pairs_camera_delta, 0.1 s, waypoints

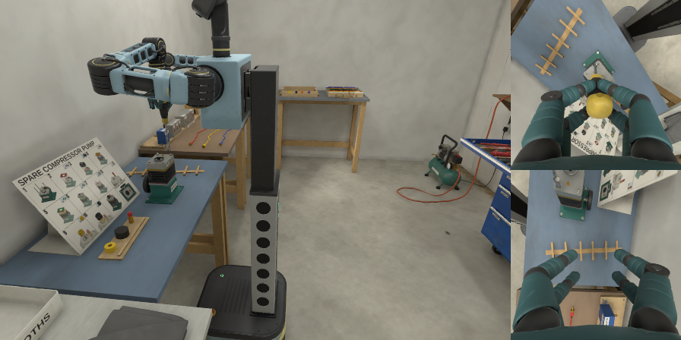R -456 -299 1436, -16 98 8, -98 -15 -9, 50, tips 18 -33 131, 19 33 131, -19 33 131, -19 -32 131. L -378 -265 1229, 1 90 44, 68 32 -66, 1, tips 20 9 129, 19 -8 129, -19 -4 127, -19 11 129. Base. Camera 667, 0 -91 -42

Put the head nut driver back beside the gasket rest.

R: position x=-35 y=+24 z=-102 rotation rx=-21.7 ry=+0.5 rz=-7.7 grip=+1 thumb thumb_x=+0 thumb_y=+0 thumb_z=+0 index index_x=+0 index_y=+0 index_z=+0 middle middle_x=+0 middle_y=+0 middle_z=+0 ring ring_x=+0 ring_y=+0 ring_z=+0 | L: position x=-54 y=+0 z=+0 rotation rx=+14.3 ry=-20.1 rz=-12.9 grip=-1 thumb thumb_x=-1 thumb_y=-8 thumb_z=-3 index index_x=+0 index_y=+16 index_z=-8 middle middle_x=+0 middle_y=+12 middle_z=-6 ring ring_x=+0 ring_y=-18 ring_z=-8 | base forward=+0 left=+0 turn_left=+0.0
